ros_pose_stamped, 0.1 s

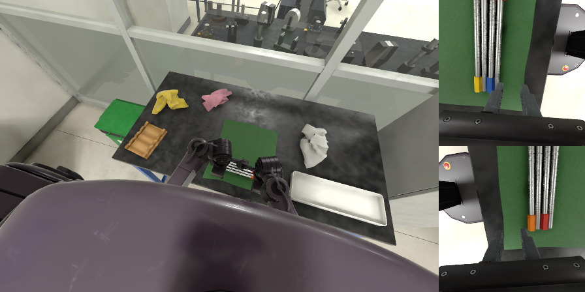R 335 -86 854, 0 0 -100, 100 -5 0, 29. L 355 72 853, 0 0 -100, -100 6 0, 29. Base. Head 15 62. Camera 114 17 1558, 45 12 -88, 26 -97 0
right_pose: {position: {x: 0.3347, y: -0.0861, z: 0.8541}, orientation: {x: 0.724, y: 0.690, z: -0.002, w: 0.001}}
right_gripper: {position: 0.0290}
left_pose: {position: {x: 0.3547, y: 0.0724, z: 0.8534}, orientation: {x: -0.686, y: 0.727, z: -0.001, w: 0.000}}
left_gripper: {position: 0.0291}
base: {forward: 0.0000, left: 0.0000, turn_left: 0.000}
head: {pan: 0.261, tilt: 1.082}

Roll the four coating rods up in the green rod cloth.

right_pose: {position: {x: 0.3359, y: -0.0773, z: 0.8404}, orientation: {x: 0.724, y: 0.690, z: -0.001, w: -0.001}}
left_pose: {position: {x: 0.3462, y: 0.0823, z: 0.8422}, orientation: {x: -0.686, y: 0.727, z: 0.001, w: 0.000}}
